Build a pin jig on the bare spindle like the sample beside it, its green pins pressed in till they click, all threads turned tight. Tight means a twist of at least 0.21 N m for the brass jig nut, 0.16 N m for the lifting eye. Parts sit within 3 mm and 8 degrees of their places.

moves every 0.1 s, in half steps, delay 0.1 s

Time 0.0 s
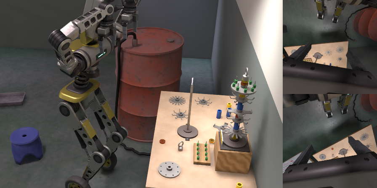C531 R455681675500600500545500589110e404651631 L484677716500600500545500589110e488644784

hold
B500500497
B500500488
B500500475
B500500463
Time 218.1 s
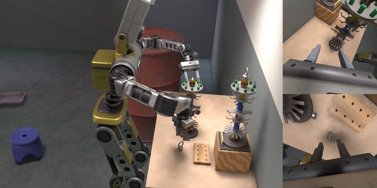C531 R552779609500600500557500418042e525690552 L575739685519568430403500474057e520714779

hold
hold
hold
hold
R500518500500498500500
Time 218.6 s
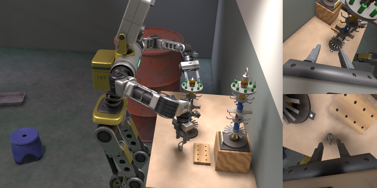C531 R552783610500600500557500418042e525692552 L575739685519568429403500474057e520714779

R500538500
R498550499
R500552500
R500546500
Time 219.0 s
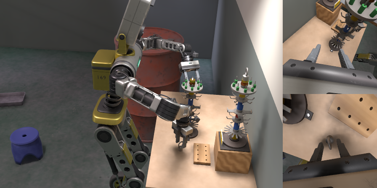C531 R552791610500600500558500418042e527697554 L575739685519568429403500474057e520714779

R500534500e508512509
R500518500e507502506
Re501504502
hold
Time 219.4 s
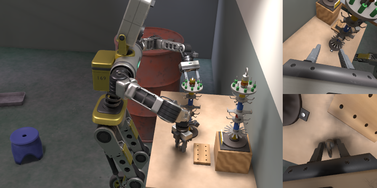C531 R552797610500600500558500418042e528700556 L575739685519568430403500474057e521715779

R498500499500500500460
R500502500500500500460
R500502500500500500474
hold
hold
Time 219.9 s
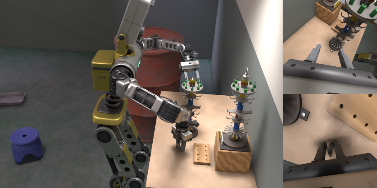C531 R552797609500600500558500418026e528701556 L575739685519568429403500474057e521715779

hold
R500482500
R500458500
R501430502501498498500
R503412505501494498500
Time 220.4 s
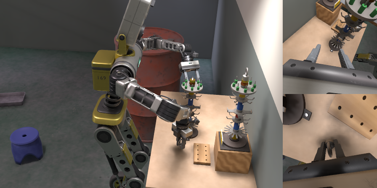C531 R552791609500600500558500419026e527698554 L575739685519568429403500474057e521715779

R504402507503490497500e482442484
R504400509503488497500
R504398509501488496500
R505400510502488494500
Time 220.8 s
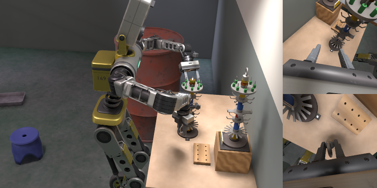C531 R553769611503600502564499423026e523687551 L575739685519568429403500474057e521715779

R505400512502488494500
R505400512501486496500e482452497
R506402516501484496500e488452505
R507402521501482496500e493456510
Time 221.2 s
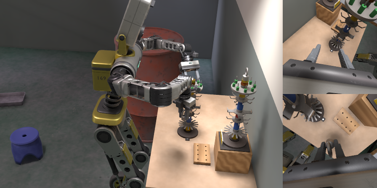C531 R554746614507600504572497430026e518676549 L575739685519568429403500474057e521715779

R505404526500480500500e499458516
R505406533498478501500e507458525
R505408539498474501500e513458535
R506408543497472503500
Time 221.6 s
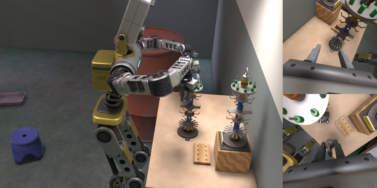C531 R555725620507600504582496443026e518667553 L575739685519568430403500474057e521715779

R506410545495470503500
R509416548494470505500
R519424557496470505500
R529432567497470503500
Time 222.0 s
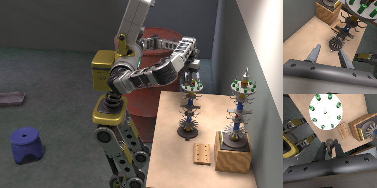C531 R557706631503600502593498463026e523658563 L575739685519568430403500474057e521715779

R538446569497472503500
R543464569497474503500
R533490551499482502500e524494561
R521510529500490500500
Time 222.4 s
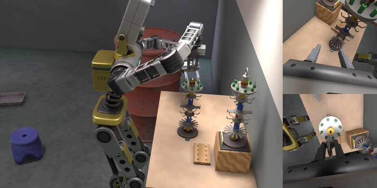C531 R565695646500600500599500484026e531654581 L575739685519568430403500474057e521715779

R509510511
hold
hold
R499500498500500500500
R499504498
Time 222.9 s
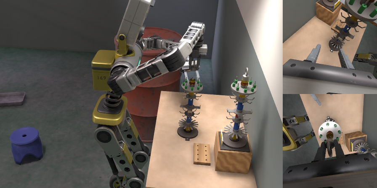C531 R566697648500600500599500486026e532654586 L575739685519568429403500474057e521715779

R500518500
R500534500
R501540498
R501538498
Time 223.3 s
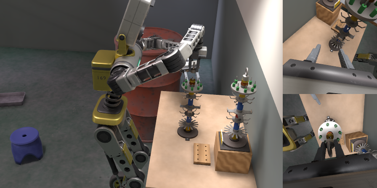C531 R566701648500600500599500486026e533655585 L575739685519568429403500474057e521715779

R500530500
R500520500
R500516500
R500514500
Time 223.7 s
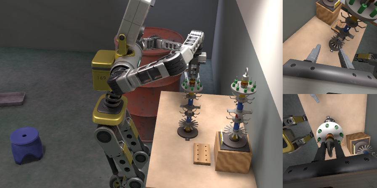C531 R566708648500600500599500486026e534658583 L575739685519568429403500474057e521715779

R500508500
hold
hold
R500502500500542500500
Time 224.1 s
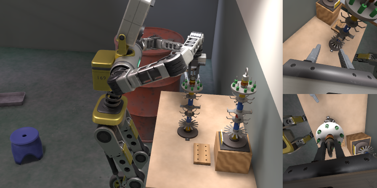C531 R566709648500600500599500486026e535659583 L575739685519568429403500474057e521715779

R500504500500584500500
R500504500500600500500e486474506
R500504500500600500500
R500504500500600500500
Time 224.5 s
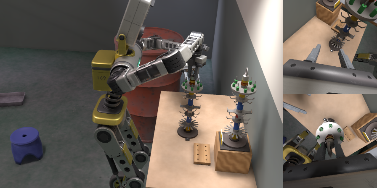C531 R566709648500600500574500433026e533655584 L575739685519568429403500474057e521715779

R500502500500602500500
R500502500500602500500
R501504498500600500500e482472511
R501504498500600500500
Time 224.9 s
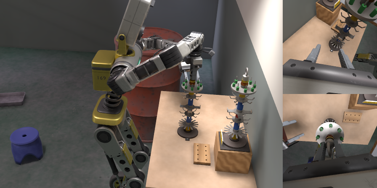C531 R566709648500600500506500400026e530651586 L575739685519568429403500474057e521715779

R501504498500600500500
R501504498500600500500
R501504498500600500500
R501504498500600500500
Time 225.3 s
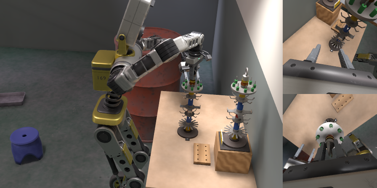C531 R566709648500600500436500423026e526645589 L575739685519568429403500474057e521715779

R501502498500600500500e477470522
R501502498500600500500
R499502498500602500500
R499504498500602500500
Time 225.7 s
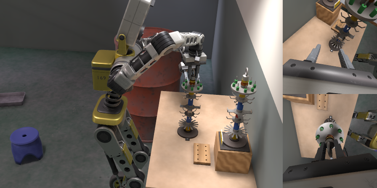C531 R566709648500600500401500489026e522639594 L575739685519568429403500474057e521715779

R499502498500594500500
R499502498500558500500
hold
hold
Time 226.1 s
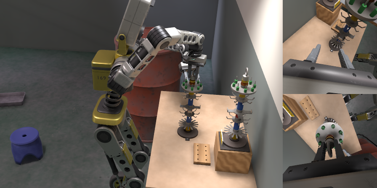C531 R566709648500600500410500543026e518635598 L575739685519568429403500474057e521715779

hold
R499504498500500500530
hold
R500500500500498500500
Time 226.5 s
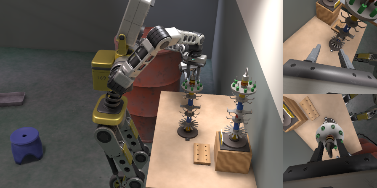C531 R566710648500600500410500544055e518635598 L575739685519568429403500474057e521715779

hold
R499500502500474500500
R500500500500430500500
R501500498500400500500
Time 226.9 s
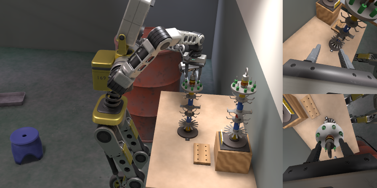C531 R566710648500600500404500529056e518635598 L575739685519568429403500474057e521715779

R501500498500392500500
R500500500500392500500
R499500502500390500500
R500500500500390500500e518524482
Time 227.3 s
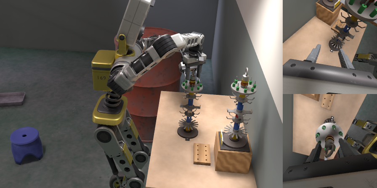C531 R566710648500600500414500449056e524641591 L575739685519568429403500474057e521715779

R500500500500392500500
R500500500501392498500
R500500500501390498500
R500500500500390500500
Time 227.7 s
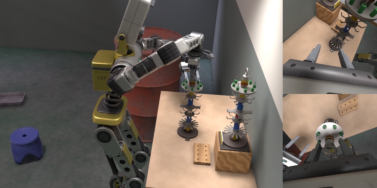C531 R566710648500600500480500402056e528647587 L575739685519568429403500474057e521715779

R500500500500392500500
R500500500500392500500e514522494
R500500500498390499500
R500500500498390499500
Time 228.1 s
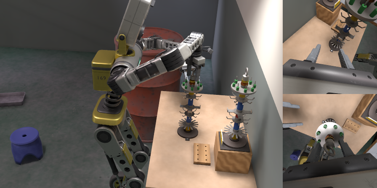C531 R566710648500600500559500419056e532653584 L575739685519568430403500474057e521715779

R500502500500390500500
R500500500500390500500
R500500500500392500500e509520496
R500500500500392500500
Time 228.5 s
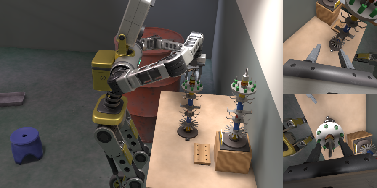C531 R566710648501600500600499491056e535659583 L575739685519568430403500474057e521715779

R500500500500390500500
R500500500499390502500
R500500500500390500500e510518501
R500500500500390500500
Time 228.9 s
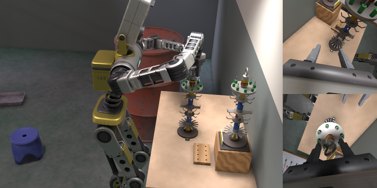C531 R566709648500600500574500567056e537664582 L575739685519568429403500474057e521715779

R500500500498390499500
R499500502500390500500
R500500500500392500500
R500502500500392500500e506514502
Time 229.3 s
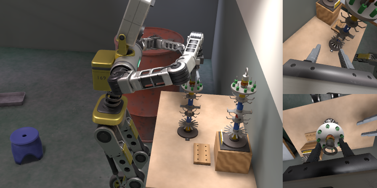C531 R566709648500600500499500600056e539669583 L575739685519568429403500474057e521715779

R500500500500390500500
R500500500500390500500
R500500500498390499500
R500500500498416499500
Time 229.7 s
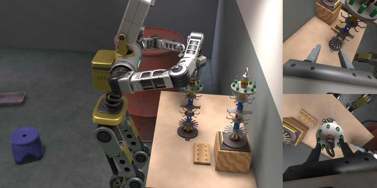C531 R566710648500600500425500566056e540672583 L575739685519568429403500474057e521715779

R500500500500460500500
hold
hold
R500500500500500500460
R500500500500500500460
